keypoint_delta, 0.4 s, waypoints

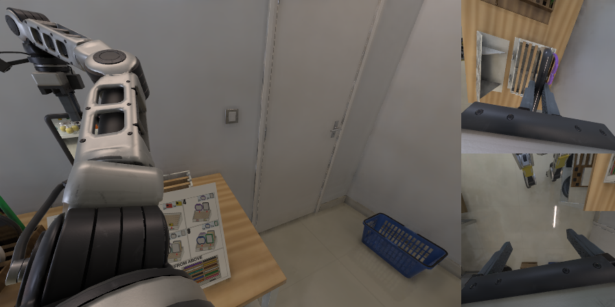R 295 158 -20, 0 100 0, -57 0 82, 110. L -466 94 470, -5 99 12, -40 -13 91, 15. Base. Head 55 25. Camera 562, 0 42 91, 100 0 0

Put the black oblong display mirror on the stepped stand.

R500500500 L611555572514506473501499499 B500500500
